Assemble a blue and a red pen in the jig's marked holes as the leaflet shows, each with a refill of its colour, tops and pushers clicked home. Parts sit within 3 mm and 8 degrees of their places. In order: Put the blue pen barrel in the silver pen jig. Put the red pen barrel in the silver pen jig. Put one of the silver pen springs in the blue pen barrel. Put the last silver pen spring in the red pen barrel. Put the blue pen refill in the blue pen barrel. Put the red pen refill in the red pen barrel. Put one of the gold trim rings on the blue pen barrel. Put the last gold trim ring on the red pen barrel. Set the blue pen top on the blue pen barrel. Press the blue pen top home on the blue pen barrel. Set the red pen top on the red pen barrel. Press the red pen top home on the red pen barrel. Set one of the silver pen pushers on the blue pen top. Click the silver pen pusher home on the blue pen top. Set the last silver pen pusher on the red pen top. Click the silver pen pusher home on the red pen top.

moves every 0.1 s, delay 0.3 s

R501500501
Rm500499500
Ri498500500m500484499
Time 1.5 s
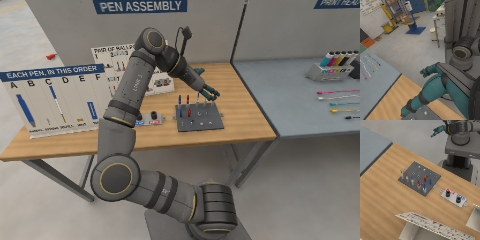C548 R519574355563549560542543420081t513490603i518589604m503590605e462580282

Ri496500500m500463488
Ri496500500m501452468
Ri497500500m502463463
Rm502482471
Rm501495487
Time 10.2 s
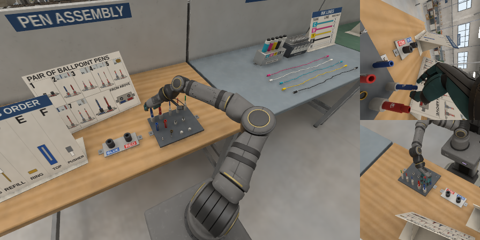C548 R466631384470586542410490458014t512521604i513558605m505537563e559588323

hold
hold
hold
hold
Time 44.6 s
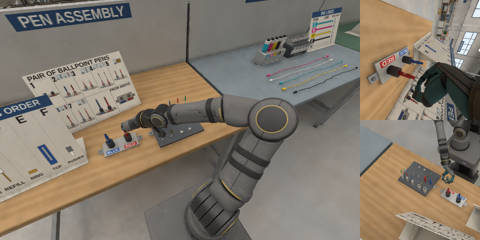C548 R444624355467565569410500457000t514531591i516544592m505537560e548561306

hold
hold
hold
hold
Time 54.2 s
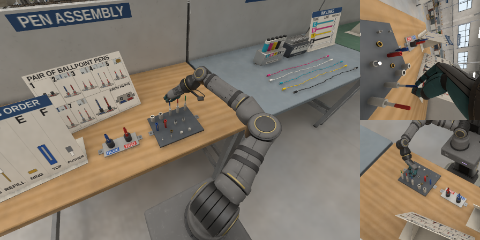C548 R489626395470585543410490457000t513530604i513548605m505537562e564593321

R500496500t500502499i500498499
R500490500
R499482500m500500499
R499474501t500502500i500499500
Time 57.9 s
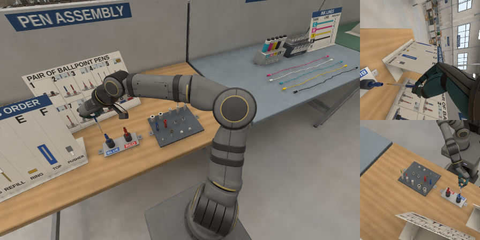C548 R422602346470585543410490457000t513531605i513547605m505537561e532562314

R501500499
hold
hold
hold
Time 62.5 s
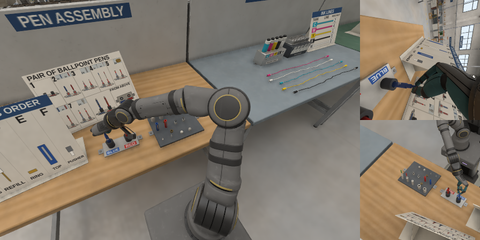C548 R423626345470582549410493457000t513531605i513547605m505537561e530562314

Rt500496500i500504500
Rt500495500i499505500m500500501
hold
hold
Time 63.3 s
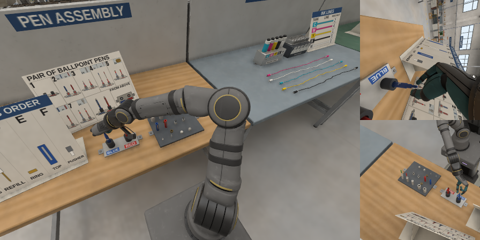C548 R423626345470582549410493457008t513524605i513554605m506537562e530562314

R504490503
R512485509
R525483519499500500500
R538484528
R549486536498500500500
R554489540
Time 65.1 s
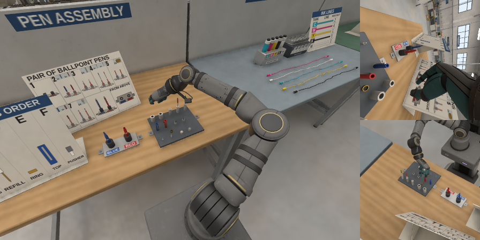C548 R476617384469584544410490457009t513524605i513554605m506537562e563586318

R532512524
R519515514500500499500
R509519507e502512503
R503518502
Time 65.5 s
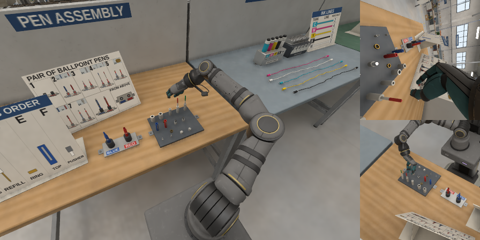C548 R494620397469585543410489457009t513524605i513554605m506537562e564591320

hold
hold
R499501500
hold
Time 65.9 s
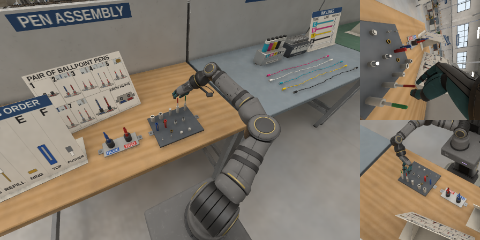C548 R499626400470585543410489457009t513524605i513554605m506537562e564596322

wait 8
R500500499
hold
hold
hold
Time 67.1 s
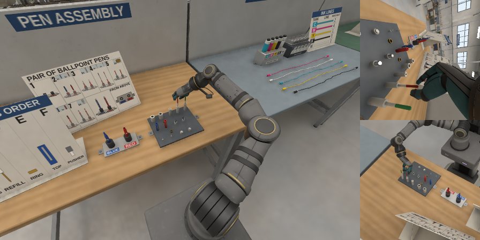C548 R499627400470585543410489457009t513524605i513554605m506537562e565596322

Rt500504500i500498500
Rt500506500i500496500
Rt500506500i500496500
Ri501495500
Rt500504499i500497499
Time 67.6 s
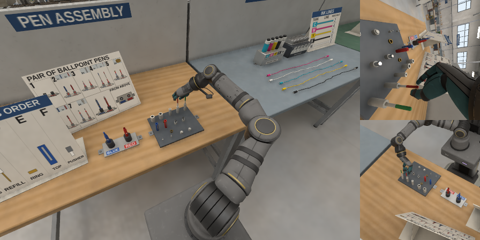C548 R499627400470585543410489457007t513526605i513553605m506537562e565596321

Ri500497499m500500499
R499499500t500501500i500499500m500500501
R499496500t500502499i500499500m500499500
R499492500m500500499
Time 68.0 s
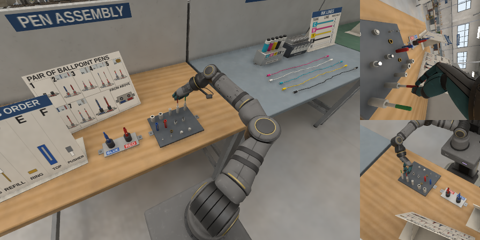C548 R499627400470585543410489457000t513532604i513548605m506537562e565596321

R500485501i500498499m500500498
R500477501m500500498
R500471501m500500498
R499469500
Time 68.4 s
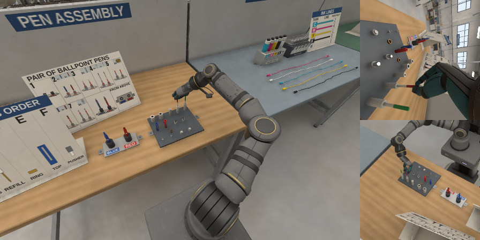C548 R499625400470585543410489457000t513532604i513548605m506537561e564595321

R495474497
R490480492
R479485484
R468485475
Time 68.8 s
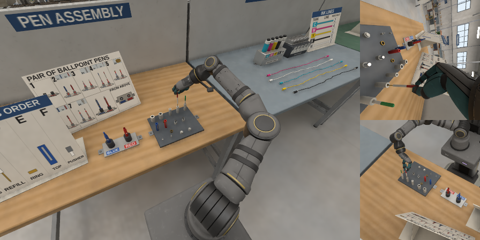C548 R498615400470585543410489457000t513532604i513548605m506537559e562591321

R457485467
R451485462e500484490
R448486460
R448487459
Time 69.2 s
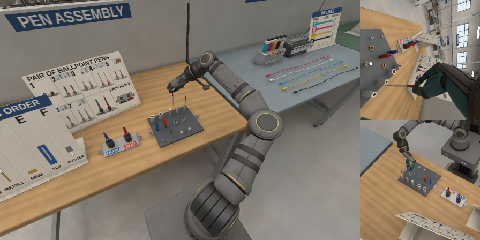C548 R491611394470585543410490458000t513532604i513548605m506537559e562588320

R447488458
R447489458
R447489458
R447490459
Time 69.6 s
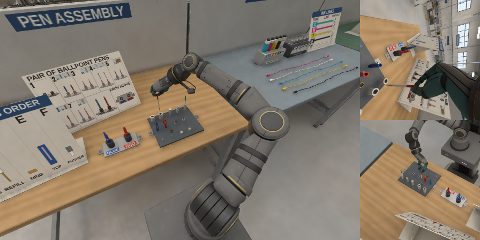C548 R472606380470585543410490458000t513532604i513548605m506537559e561580316

R447491459
R448492460
R455495464
R464498471
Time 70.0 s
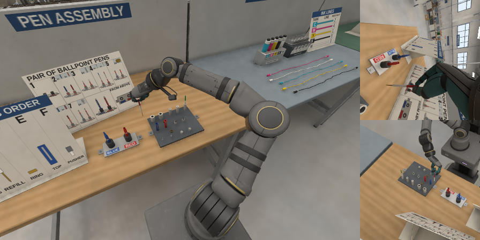C548 R457603368470585543410490458000t513532604i513548605m506537559e556574315

R477503481
R487506490
R495506497
hold
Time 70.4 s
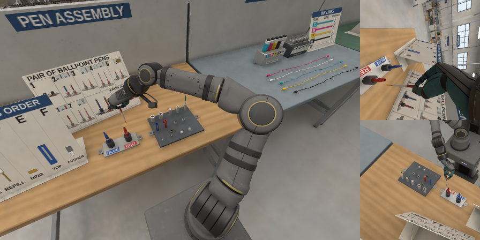C548 R441601356470585543410490458000t513532604i513548605m506537559e547566313

hold
hold
hold
hold
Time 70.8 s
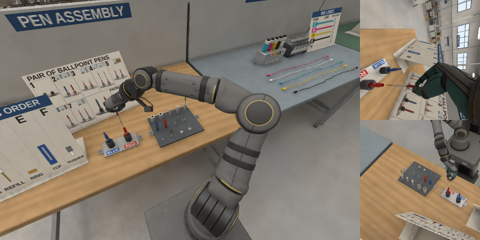C548 R440603355470585543410490457000t513532604i513548605m506537559e547566313

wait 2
R502503500
R503506500
R503509500
R502510500501500501500
R502512499502500502500
R503512498503500504500
hold
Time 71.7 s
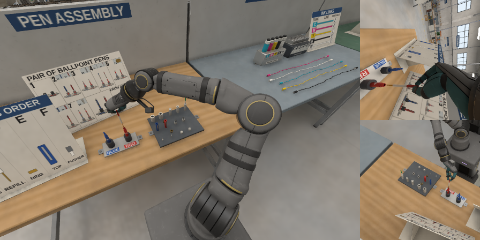C548 R440604355470585543410489457000t513532604i513548605m506537559e547567313

R502504498
R501501500
hold
hold
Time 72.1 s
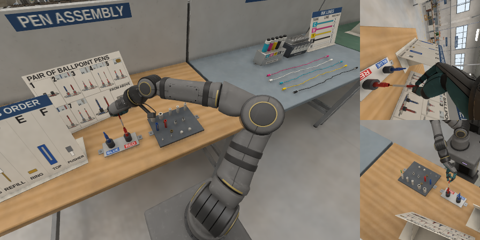C548 R441608354467583545411488457000t513532604i513548605m506537559e550568313

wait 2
R500503500501500500500
R501507499502500501500
R501511500
R500513500
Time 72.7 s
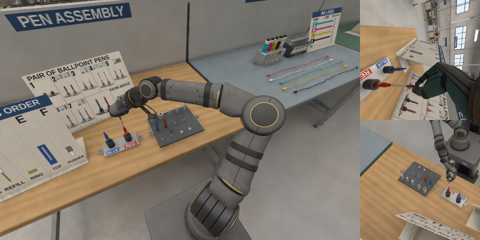C548 R441608354467583545411487457000t513532604i513548605m506537559e550568313

R500516501500500500500
R499521501
R499526501
R499531501
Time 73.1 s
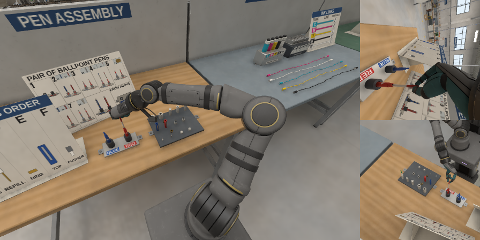C548 R441612354466582547411487457000t513532604i513548605m506537559e551568313

R500530501
R500525501
R500516501
hold
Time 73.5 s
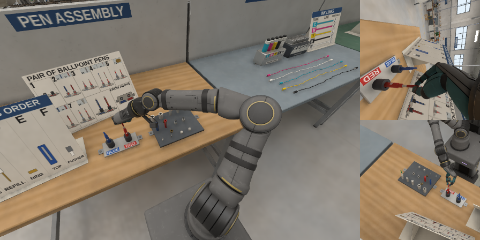C548 R441622354466582547411488457000t513532604i513548605m506537559e550570316

hold
hold
R500500500
hold
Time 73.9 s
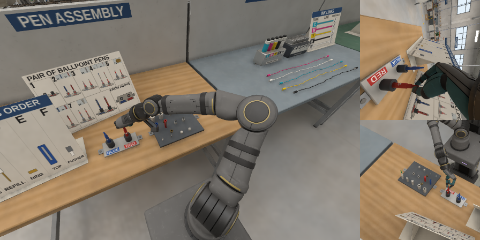C548 R441626354466582547411488457000t513532604i513548605m506537559e550571317

Rt500501500i500499500
Rt500499500i500499500
Ri500501500
Rt500498500i500502500
Rt500498500i500503500
Rt500497500i500504500
Rt500492500i499507500m500500501
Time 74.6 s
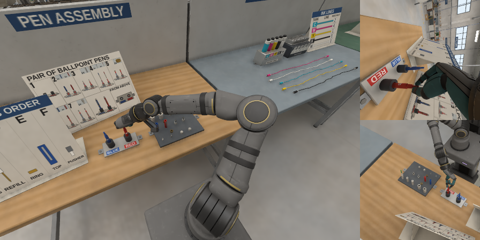C548 R441626354466582547411488457000t513531604i513548605m506537559e550571317

Rm500500502
Rt500494500i499505500
hold
R500497500m500500501
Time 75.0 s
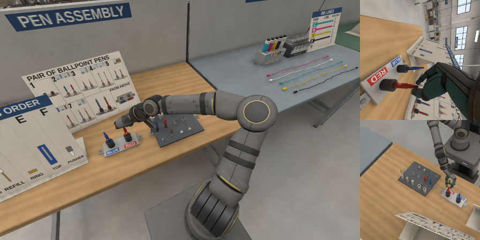C548 R441626354466582547411488457009t513525604i513555605m506537560e550571317

R500493500
R500488500
R501483501
R501484501
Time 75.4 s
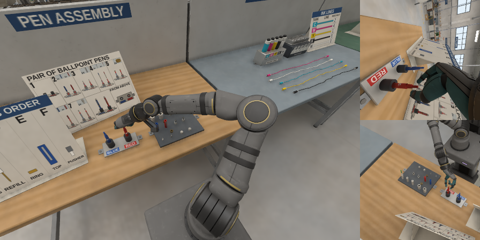C548 R441626354466582547411488457012t513522604i513557605m506537562e550571317

R501489501
hold
hold
hold
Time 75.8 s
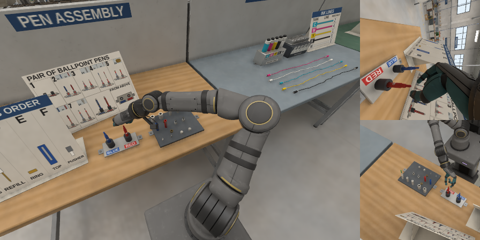C548 R441621354466582547411488457013t513522604i513557605m506537562e550570316

Ri500501501
Rt500496501i500505501
Rt500486502i500515502
Rt500476501i500523500
Rt500472499i500525498
Rt500479497i500518497
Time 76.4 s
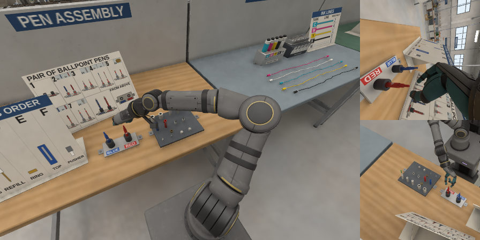C548 R441620354466582547411488457019t513518605i512562606m506537562e550570315

hold
hold
hold
R502499502t500507501i500498501
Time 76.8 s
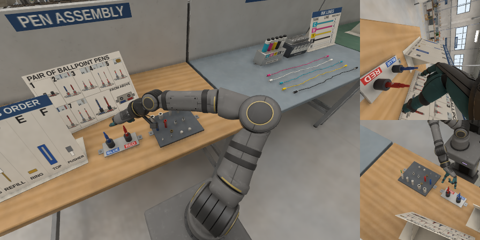C548 R441620354466582547411488457057t512493604i512587604m506537562e550570315

R505498504t500510498i500493501
R510500508498500499500t500514493i500489496
R515502512497499497500t500514487i500488492
R520505516494498495500t500511488i500491489
R524508519491498493500t501511492i501491488
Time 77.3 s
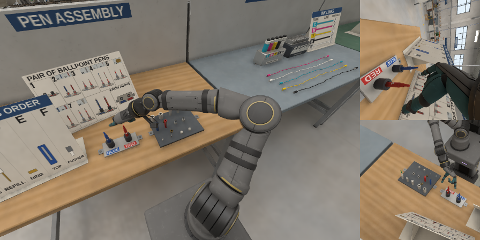C548 R442620354466582547411488457054t513495604i512586605m506537562e551570315

R527510521489497491500t502511497i501490493
R528512522489497490500i501490496
R528513522489497490500t501506500
R527514522489497490500i500495500
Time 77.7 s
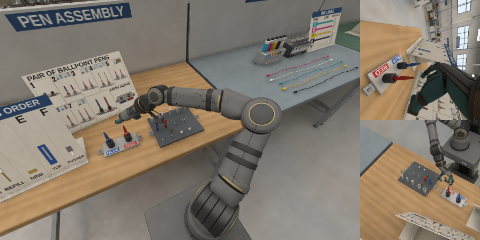C548 R449622360470587540411489456028t513513591i513569594m506537562e553576318

R527514522489497490500i500495500
R527515521489497490500
R527516521489497490500t500501500i500498500
R527517521489497490500t500499499i500498499
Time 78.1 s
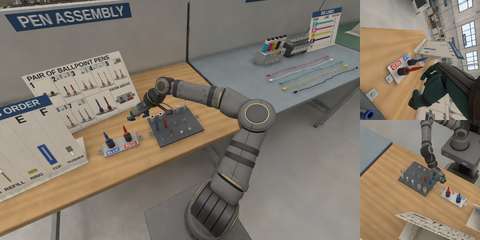C548 R458627366479594527412493454016t514520591i514561591m506537562e552580322

R526518521489497491500t500499500i500499500
R526518521489497491500t500500499i500498500
R525520520489497491500i500499500m500500499
R524521519490497491500t500501500i500501500m500500501
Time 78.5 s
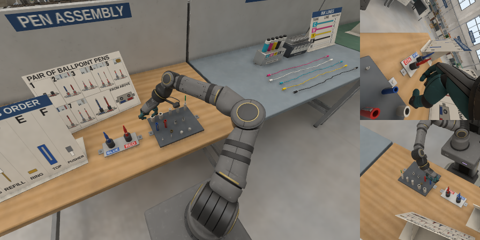C548 R467632373489598514413497451014t514520590i514557591m506537562e549584327

R522523517493498493500
R520523514
R515522510
R509520506
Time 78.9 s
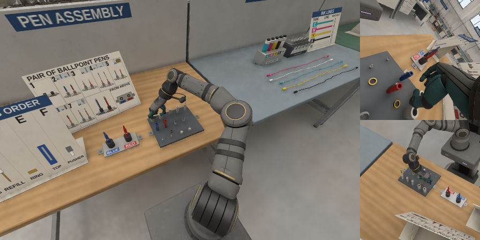C548 R475638378497600503414499449013t514521590i514556591m506537561e544588330

R504517503
R501515501
hold
hold
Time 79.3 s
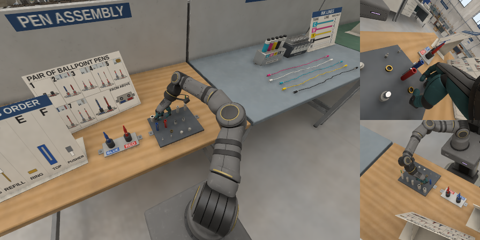C548 R481646382500600500415500448014t514521590i514558591m506537563e543593333

R500501500
hold
hold
hold
